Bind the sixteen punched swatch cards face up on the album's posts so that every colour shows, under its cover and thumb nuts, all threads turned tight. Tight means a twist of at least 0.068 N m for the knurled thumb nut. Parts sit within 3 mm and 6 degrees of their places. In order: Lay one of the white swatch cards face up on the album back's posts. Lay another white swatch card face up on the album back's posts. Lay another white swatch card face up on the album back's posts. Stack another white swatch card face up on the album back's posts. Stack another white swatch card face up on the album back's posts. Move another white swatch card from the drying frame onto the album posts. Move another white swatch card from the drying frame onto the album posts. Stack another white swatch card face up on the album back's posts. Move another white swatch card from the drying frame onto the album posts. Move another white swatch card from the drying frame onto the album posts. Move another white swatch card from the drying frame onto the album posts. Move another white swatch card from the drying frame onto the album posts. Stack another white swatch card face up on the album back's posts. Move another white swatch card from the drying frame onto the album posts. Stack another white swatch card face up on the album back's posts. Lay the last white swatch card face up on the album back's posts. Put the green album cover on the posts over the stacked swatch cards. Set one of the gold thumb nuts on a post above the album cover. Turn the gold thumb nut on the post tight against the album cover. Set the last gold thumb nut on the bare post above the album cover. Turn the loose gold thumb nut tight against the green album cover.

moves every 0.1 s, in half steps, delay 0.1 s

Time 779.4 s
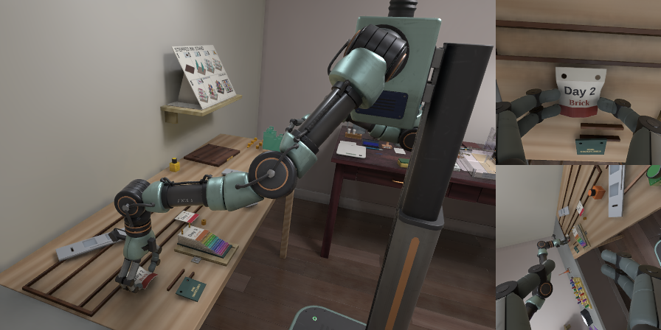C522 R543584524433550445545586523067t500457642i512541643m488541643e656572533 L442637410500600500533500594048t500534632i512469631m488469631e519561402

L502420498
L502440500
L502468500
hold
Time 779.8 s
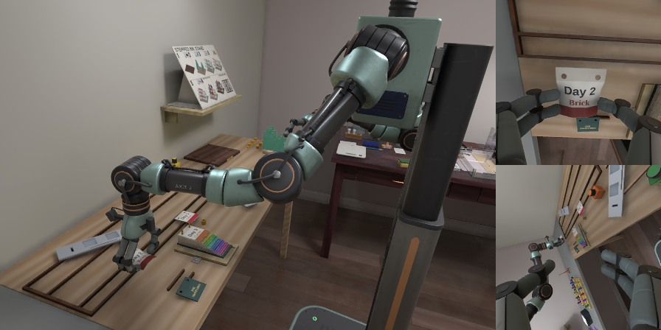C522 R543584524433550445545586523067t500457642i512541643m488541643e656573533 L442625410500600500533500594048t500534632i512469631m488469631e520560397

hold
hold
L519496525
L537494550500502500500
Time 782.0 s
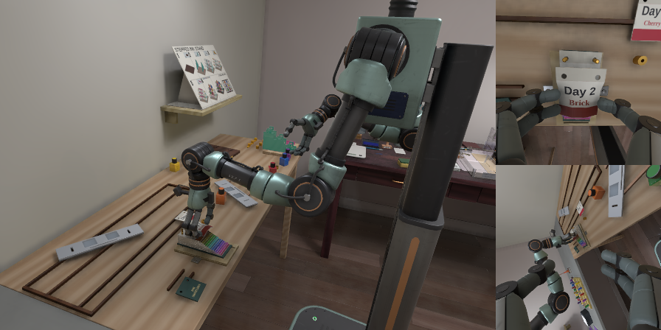C522 R543584525433550445545586523067t500457642i512541643m488541643e656573533 L473630452503600502537498593048t500534632i512469631m488469631e543577417

hold
hold
L492500503498500498500
L483500506499500496500
L479500509499500496500
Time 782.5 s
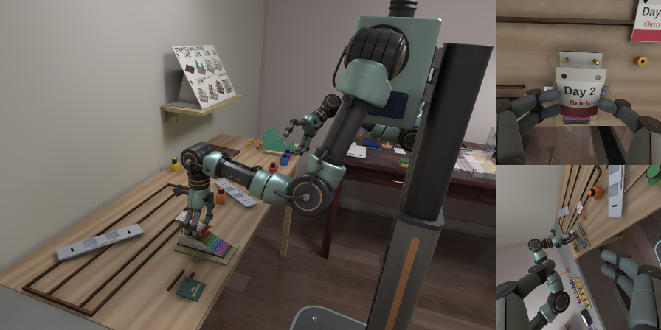C522 R543584525433550445545586523067t500457642i512541643m488541643e656573533 L471631453504600501537498593048t500534632i512469631m488469631e540576419

L483500508499500496500
L492504503
L500506500
L502504500498500500500
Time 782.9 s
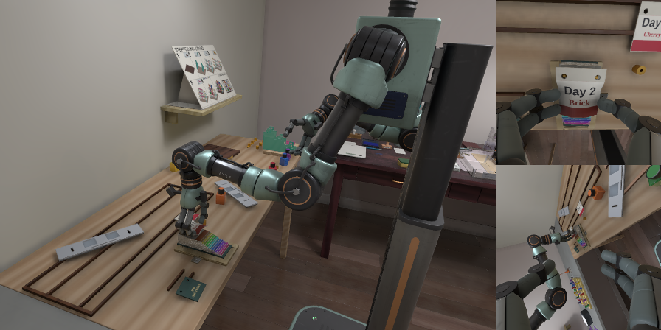C522 R543584525433550445545586523067t500457642i512541643m488541643e656573533 L468632454506600500537498593048t500534632i512469631m488469631e537575421

L502502500498500498500
hold
L502500500500500498500
L502498498
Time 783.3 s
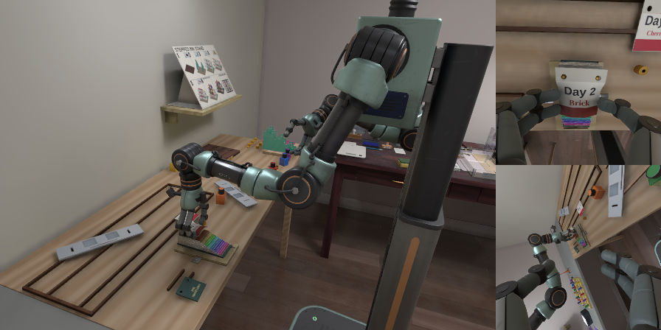C522 R543584525433550445545586523067t500457642i512541643m488541643e656573533 L468632454507600499537498593048t500534632i512469631m488469631e536575422

L503498496
hold
L500500498
L500500500498500498500
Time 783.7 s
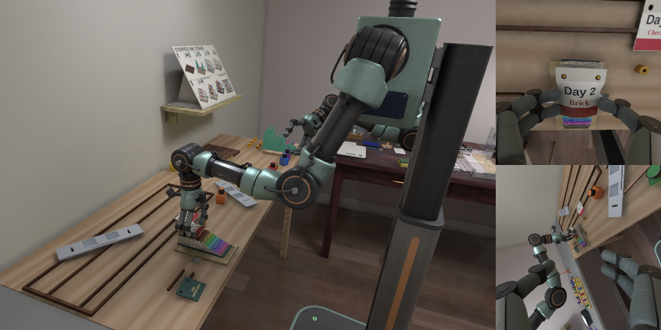C522 R543584525433550445545586523067t500457642i512541643m488541643e656573533 L468632454508600500537498593048t500534632i512469631m488469631e536575422

L500502500
hold
hold
hold
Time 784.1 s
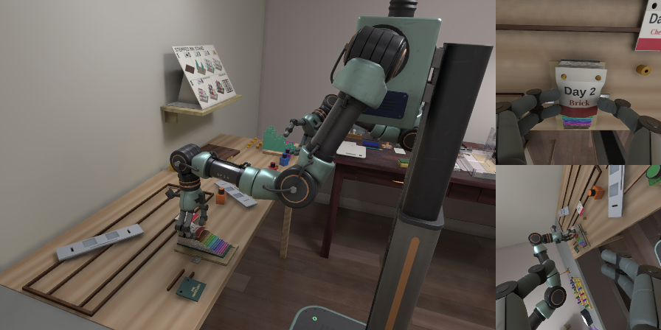C522 R543584525433550445545586523067t500457642i512541643m488541643e656573533 L468633454509600499537498593048t500534632i512469631m488469631e536575423

hold
hold
L504502501503500507500
L504506499505500511500
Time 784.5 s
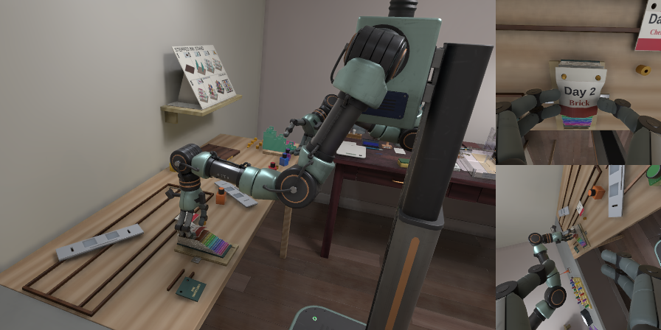C522 R543584525433550445545586523067t500457642i512541643m488541643e656573533 L468633454507600499537498593048t500534632i512469631m488469631e537575422

L505508497503500508500
L503506496i500502499
L502502498500500502500t500499500i500501500m500501500
L502494500t500501501i500499500m500499500
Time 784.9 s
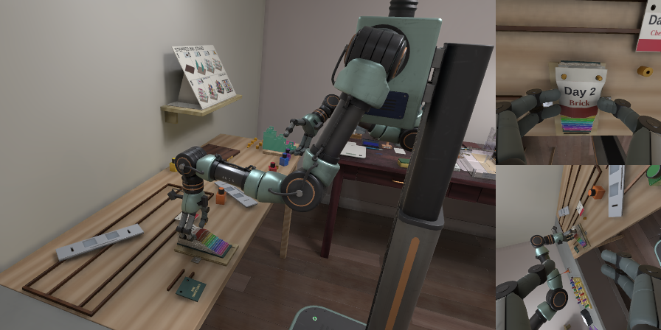C522 R543584525433550445545586523067t500457642i512541643m488541643e656573533 L468635454503600501537498593048t500534632i512469630m488469631e539576421

L502488502500500502500t500502503i500497502m500497502
L502486500499500504500t500503504i500496504m500496504
L504486501499500504500t500505506i500495507m500494507
L504488501499500504500t500506508i500493511m500493511
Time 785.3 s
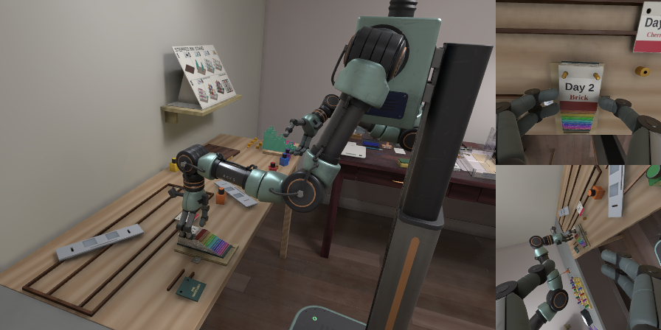C522 R543584525433550445545586523067t500457642i512541643m488541643e656573533 L468632454501600500537499593056t500538637i512465635m488464635e540576420

L502490502i500494508m500494508
Lt500502503
Lt500501500
hold
